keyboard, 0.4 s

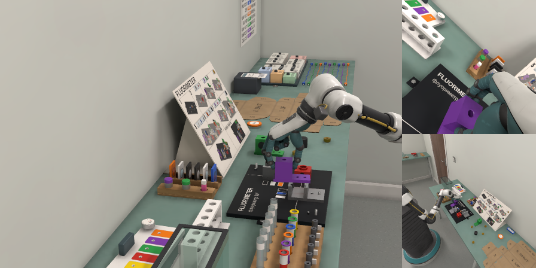R 201 563 1327, 0 100 0, -99 0 16, 38, tips 15 18 124, 23 71 125, 6 71 125, -10 43 56, -22 41 51. Base. Camera 670, -1 34 94, 100 3 0

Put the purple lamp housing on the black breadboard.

> d1 f1 w2 x15 B -9 14 3.1
